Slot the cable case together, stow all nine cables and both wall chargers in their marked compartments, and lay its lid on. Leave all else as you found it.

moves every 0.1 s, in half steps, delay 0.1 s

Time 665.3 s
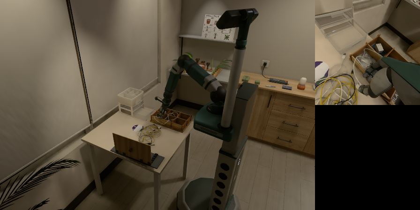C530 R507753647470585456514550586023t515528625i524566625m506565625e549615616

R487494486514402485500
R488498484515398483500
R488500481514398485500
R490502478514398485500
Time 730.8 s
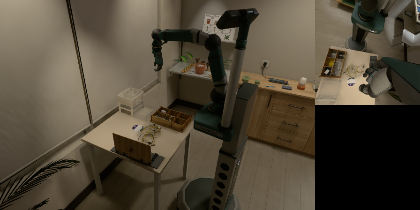C530 R498630618474578557528563427022t516528624i523567625m506564625e582573570

R480624502498572503500
R479624504496572502500
R479626504496574502500
R479626504497574505500
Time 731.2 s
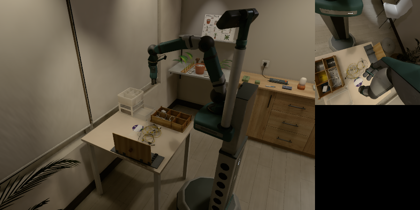C530 R495656618504579561487561422026t515526624i523567625m507567625e574576574

R479624504497576505500
R480624507497576505500
R481624510497576505500
R481626510497576505500
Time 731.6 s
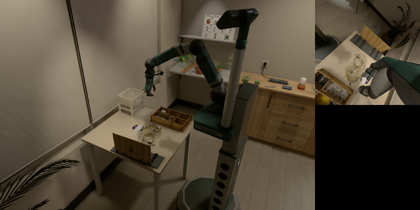C530 R492685619536581547442558443026t515526624i523567625m507567625e558584581

R481626510497576505500
R481624510497578505500
R482624511496578507500
R484626512496578507500
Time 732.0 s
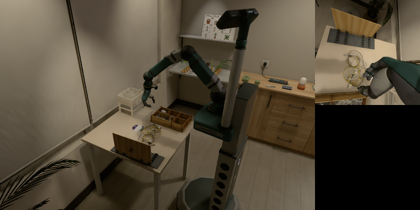C530 R489711620552583519419555481026t515526624i523567625m507567625e546596589

R486626513496578507500
R486626513496578507500
R487624511496578507500
R490616510496574507500
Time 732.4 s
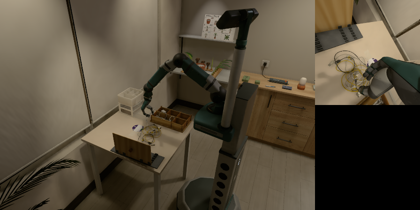C530 R486737621551585486419553525026t515527624i523567625m507567625e537612596

R493576508497548505500
hold
R499502502
hold
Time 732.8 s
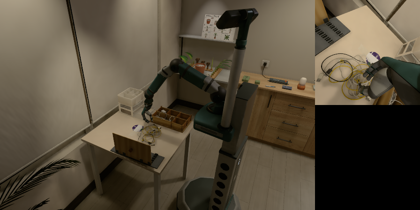C530 R485746621546585475425552541026t515527624i523567625m507567625e534618599

R499502502500506500500
R505508499493540496500t500505500i500499500m500498500
R513516494488576488500t500502500i500498500m500497500
R517520491487594483500t501506499
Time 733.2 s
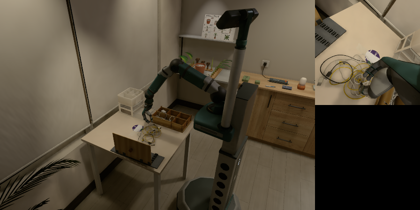C530 R486747621542584465435555553023t515529624i523566625m507566625e534619599

R518520489489598482500t500499500i500501500m499500500
R519520488493600480500t500499500i500499500m499500500
R521520484495600476500m500500501
R519520483499598474500m501500500
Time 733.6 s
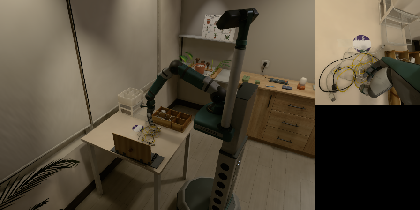C530 R489752617517576437490565576021t515529624i523565625m506565625e533622601

R520518482502596473500
R520518477505596471500
R519518476510596467500
R517518475514594464500
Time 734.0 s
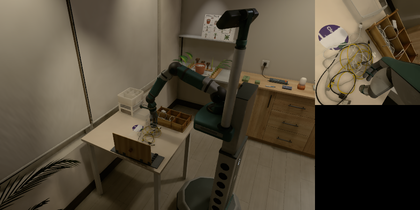C530 R492755613487578438553558562021t515529624i523564625m507565625e532625601

R515520474519592463500
R513530470524588463500
R510540471526580464500
R502552476518550473500
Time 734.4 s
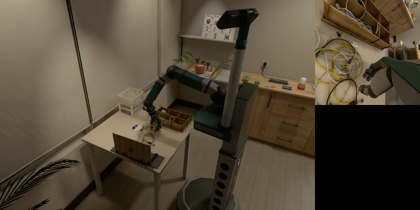C530 R494761609476590463592533520021t515529624i523564625m507565625e528630598

R496556484510522487500
R497540494
R501516498500500500500
hold
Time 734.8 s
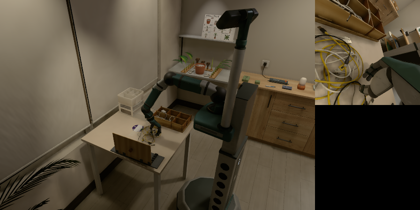C530 R494770606479594473597523506021t515529624i523564625m507565625e524641595

hold
R496514495500498500500
R492530491500496500500
R491534488
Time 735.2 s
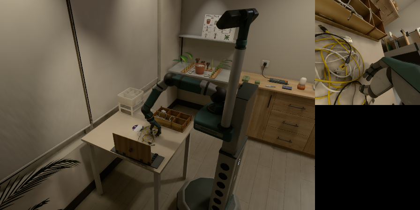C530 R494772606480594472597523507021t515529624i523564625m507565625e524642595

R493528492
R499518495501498503500
R498514499i501503501
Ri501506502
